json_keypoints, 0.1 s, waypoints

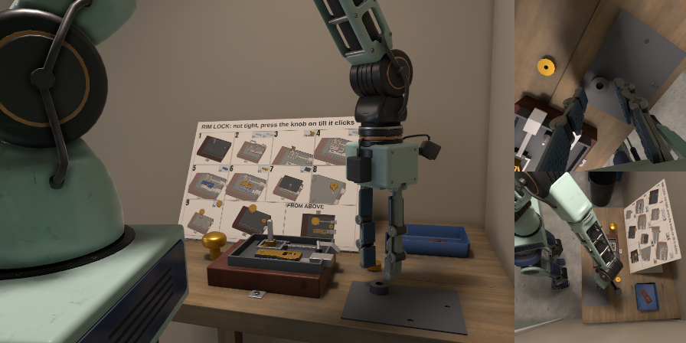R 332 -334 56, 0 0 -100, -83 -56 0, 44. Base. Camera -299 -247 304, 97 15 -16, 15 -99 -5
{"arm": {"points": [332.2, -335.0, 176.2, 358.1, -316.6, 56.2, 305.2, -352.2, 56.3]}, "base": [0.0, 0.0, 0.000]}

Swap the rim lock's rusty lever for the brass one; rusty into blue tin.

{"arm": {"points": [331.9, -333.6, 168.8, 358.2, -315.9, 48.8, 305.2, -351.4, 48.9]}, "base": [0.2, -0.5, 0.000]}
